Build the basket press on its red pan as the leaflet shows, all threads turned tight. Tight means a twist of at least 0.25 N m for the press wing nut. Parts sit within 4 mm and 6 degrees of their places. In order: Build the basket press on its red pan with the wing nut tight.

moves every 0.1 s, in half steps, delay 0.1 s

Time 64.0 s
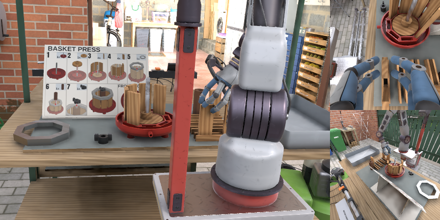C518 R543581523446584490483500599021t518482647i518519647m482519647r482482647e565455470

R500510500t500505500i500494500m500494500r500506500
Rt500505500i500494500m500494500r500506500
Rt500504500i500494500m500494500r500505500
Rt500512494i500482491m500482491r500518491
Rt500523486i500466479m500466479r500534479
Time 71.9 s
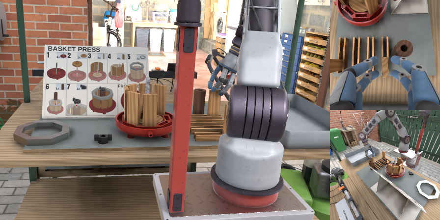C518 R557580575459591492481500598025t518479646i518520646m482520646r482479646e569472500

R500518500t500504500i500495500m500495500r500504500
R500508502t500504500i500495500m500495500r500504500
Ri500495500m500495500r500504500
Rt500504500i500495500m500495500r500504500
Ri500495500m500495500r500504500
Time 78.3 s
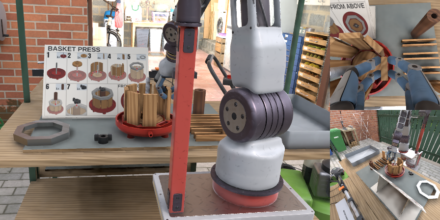C518 R510573542493591542598500518013t518484645i518513646m482514646r482484646e547451454

R500448500504478487500t500488501i500514500m500514500r500489500
R502446500505462479500t500492502i500510501m500510501r500492501
R504452499506446469500t500498501
R508460497507432463500
R515472494506426457500
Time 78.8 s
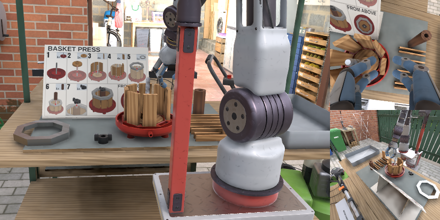C518 R510562542495590543587483546036t518474647i518525646m482526646r482474646e552450446

R523480493504424453500
R531490492499424450500
R537496491497424450500
R541498490495424450500
R543500490493424448500
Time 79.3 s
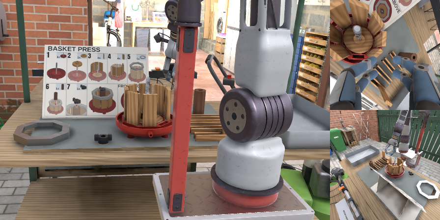C518 R518558539504590543521457588035t518474647i518526646m482526647r482474646e554449442

R541500488491424449500
R541498488489424449500
R541498488487424449500
R541498490485424450500
R541500488481424452500
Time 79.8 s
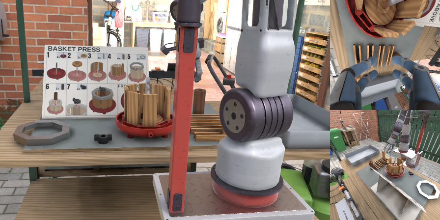C518 R529558536516590540446474580035t518474647i518526646m482526647r482474646e555449440

R541502488479424452500
R541506490475426453500
R539508491473426451500
R535512491471426453500
R535514489467428454500
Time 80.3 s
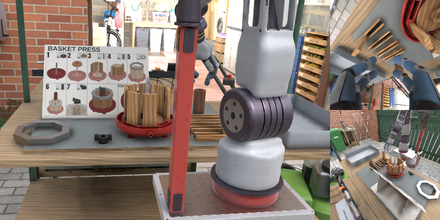C518 R540559533527590535406518529035t518474647i518526646m482526647r482474646e555449440

R535518491464428457500
R535518493462428457500
R535520491460430457500
R533520491458430459500
R533520491454430462500
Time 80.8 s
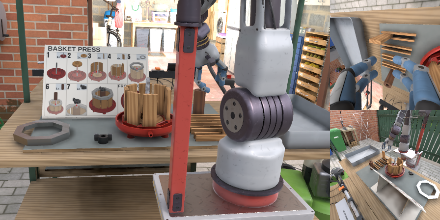C518 R549564531541587526422548460035t518474647i518526646m482526647r482474646e553450446

R533518491452432462500
R533518491449432465500
R535520491447434465500
R535520493445434467500
R533520491445436469500
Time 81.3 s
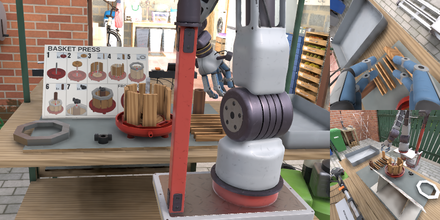C518 R558569529554582516476534409035t518474647i518526646m482526647r482474646e550451454

R529516492448444475500
R524514495455454478500
R518510496468466484500
R512508496478478489500
R506502497489488495500
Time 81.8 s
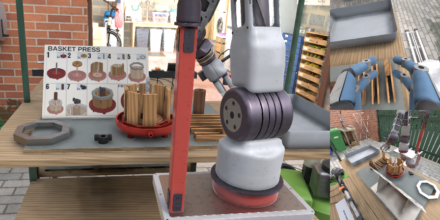C518 R564572527562578510513502401035t518474647i518526646m482526647r482474646e548453461

hold
hold
hold
hold
R500510500t500504500i500497500m500497500r500503500
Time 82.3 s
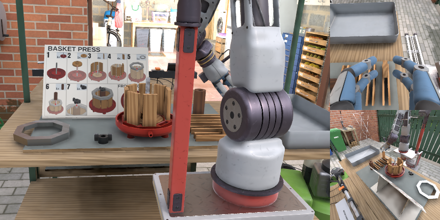C518 R564572527563577510517499401035t518474647i518526646m482526647r482474646e548453461

R500522500t500505500i500495500m500495500r500504500
R500538500500498498500t500505500r500504500
R500546500t500505500i500495500m500495500r500504500
R500546500t500505500i500495500m500495500r500504500
R500538500500498500500t500505500m500495500r500504500
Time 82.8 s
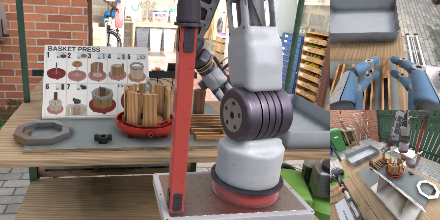C518 R564581527564576510518499402020t518483647i518518646m482519647r482480646e545455468

R500524500t500505500i500495500m500495500r500504500
Rt500505500i500495500m500495500r500504500
R500502500t500505500i500495500m500495500r500504500
R500500500502502500500t500502500i500495500m500495500r500504500
R500498500t500500499i500501500m500495500r500504501
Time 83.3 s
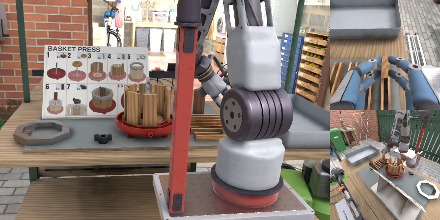C518 R564584527564576511518499402011t518487647i518514647m482513647r482485646e544456471

R500494500500500500500t500500499m500500499r500504500
R500482500t500514494i500482492m500483492r500516493
R498468500500498500500t500526487i500465480m500466480r500532481
R484450500500492500500t500534479i500454467m500454466r500543467
R466440501500486502500t500532479m500456467r500542469
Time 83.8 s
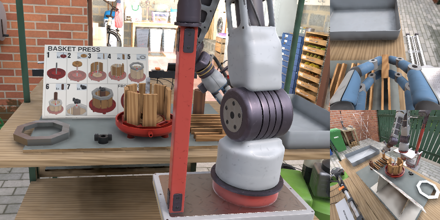C518 R563578527563576512520499402007t518490646i518513646m482512646r482488646e545454465

R439436500498476502500t500531480i500457469m500457469r500540471
R415442502498466502500t500530481i500458471m500459471r500539473
R391450503496458503500t500529482r500538474
R379460502497452505500
R371476502497450505500
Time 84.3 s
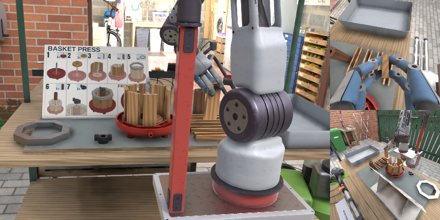C518 R540564528555578529548498413007t519490646i518513646m482511646r482488645e546451451

R371490502499450504500
R375508503497452505500i500458472m500459472
R387518503497456505500
R411528502499466504500r500538475
R437530501498476502500
